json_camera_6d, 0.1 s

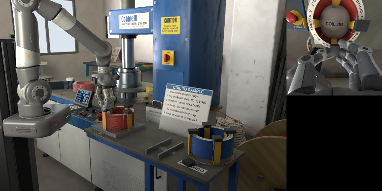R -191 54 1321, 3 98 21, 72 12 -68, 27, tips 0 -24 176, 30 21 177, 0 26 178, -30 18 177. Base. Camera 496, -1 -97 -23
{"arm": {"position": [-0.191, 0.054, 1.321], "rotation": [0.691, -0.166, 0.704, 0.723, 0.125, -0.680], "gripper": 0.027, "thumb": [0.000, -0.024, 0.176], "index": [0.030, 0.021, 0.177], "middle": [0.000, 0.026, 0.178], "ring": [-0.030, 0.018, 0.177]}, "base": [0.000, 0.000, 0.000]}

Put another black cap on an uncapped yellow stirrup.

{"arm": {"position": [-0.192, 0.061, 1.323], "rotation": [0.688, -0.169, 0.706, 0.726, 0.121, -0.677], "gripper": 0.012, "thumb": [0.000, -0.020, 0.175], "index": [0.030, 0.020, 0.177], "middle": [0.000, 0.018, 0.176], "ring": [-0.030, 0.019, 0.177]}, "base": [0.000, 0.000, 0.000]}
